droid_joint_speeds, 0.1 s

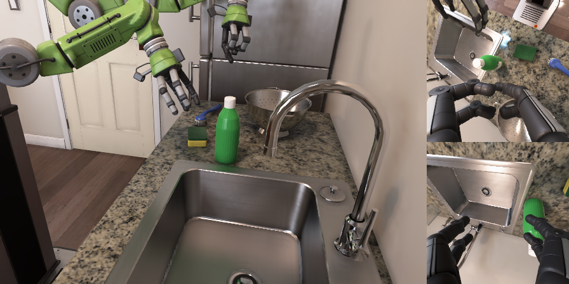R joints -38 -8 78 45 110 116 75, 566 14 378, 54 -23 -81, -2 96 -28, 97, tips 18 -57 147, 18 57 147, -18 57 147, -18 -56 147. L joints 12 46 50 17 90 -154 0, 651 228 461, 0 -38 -93, -45 83 -34, 0, tips 0 0 147, 18 -11 108, -18 -11 108, -18 11 108. Torso joints 830. Camera 770 -736 671, -15 88 -46, 98 19 4

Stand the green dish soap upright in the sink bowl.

[-0.22, -0.20, 0.06, -0.23, 0.22, -0.93, 1.00, 0.23, 0.000, 0.000, 0.000, 0.000, 0.000, 0.000, 0.000, 0.000, 0.000, 0.000, 0.000, 0.000, -0.01, 0.23, -0.49, 0.15, 0.08, 0.19, -1.77, 1.00, 0.000, 0.000, 0.000, 0.000, 0.000, 0.000, 0.000, 0.000, 0.000, 0.000, 0.000, 0.000, -0.005]
